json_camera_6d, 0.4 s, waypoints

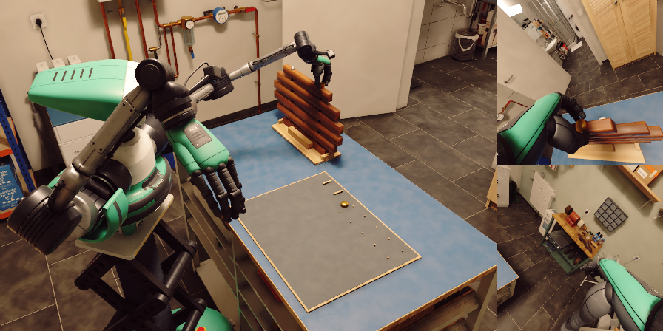R -57 48 798, 4 81 59, 69 40 -60, 96, tips 15 -12 123, 21 106 124, 4 106 125, -13 107 122, -28 104 102. L 275 -307 1740, 6 81 59, -64 49 -60, 25, tips 16 -28 124, 24 -67 125, 6 -68 125, -10 -40 61, -21 -39 55. Base. Camera 1096, -5 -81 -58
{"right": {"position": [-0.057, 0.048, 0.798], "rotation": [0.719, -0.433, 0.543, 0.693, 0.398, -0.601], "gripper": 0.096, "thumb": [0.015, -0.012, 0.123], "index": [0.021, 0.106, 0.124], "middle": [0.004, 0.106, 0.125], "ring": [-0.013, 0.107, 0.122], "little": [-0.028, 0.104, 0.102]}, "left": {"position": [0.275, -0.307, 1.740], "rotation": [0.767, 0.337, -0.546, -0.638, 0.485, -0.598], "gripper": 0.025, "thumb": [0.016, -0.028, 0.124], "index": [0.024, -0.067, 0.125], "middle": [0.006, -0.068, 0.125], "ring": [-0.010, -0.040, 0.061], "little": [-0.021, -0.039, 0.055]}, "base": [0.000, 0.000, 0.000]}

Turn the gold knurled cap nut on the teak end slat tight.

{"right": {"position": [-0.057, 0.048, 0.798], "rotation": [0.719, -0.434, 0.543, 0.694, 0.398, -0.601], "gripper": 0.096, "thumb": [0.015, -0.012, 0.123], "index": [0.021, 0.106, 0.124], "middle": [0.004, 0.106, 0.125], "ring": [-0.013, 0.107, 0.122], "little": [-0.028, 0.104, 0.102]}, "left": {"position": [0.276, -0.310, 1.739], "rotation": [0.966, 0.101, -0.237, -0.250, 0.588, -0.769], "gripper": 0.017, "thumb": [0.015, -0.033, 0.123], "index": [0.024, -0.064, 0.125], "middle": [0.006, -0.063, 0.125], "ring": [-0.010, -0.040, 0.066], "little": [-0.022, -0.039, 0.060]}, "base": [0.000, 0.000, 0.000]}
